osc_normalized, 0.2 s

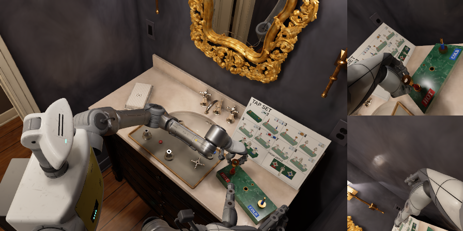R 583 -145 688, 50 85 -13, 86 -51 -3, 104, tips 9 -10 133, 25 112 135, 7 113 135, -11 113 131. L 684 301 149, 1 0 -100, -99 -15 -1, 26, tips 15 -29 134, 26 -72 135, 7 -72 135, -11 -46 60. Base. Camera 402 -435 1288, -1 67 -74, 100 0 -1

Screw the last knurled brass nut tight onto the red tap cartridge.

[0.000, 0.000, 0.000, 0.000, 0.000, 0.000, -1.00, 0.000, 0.000, 0.000, 0.000, 0.000, 0.000, 0.000, 0.000, 0.000, 0.000, 0.000, 0.000, -0.005, -0.004, -0.022, 0.006, 0.003, 0.000, 0.77, 0.000, 0.000, 0.000, 0.000, 0.000, 0.000, 0.000, 0.000, 0.000, 0.000, 0.000, 0.000, 0.000, 0.000, 0.000]
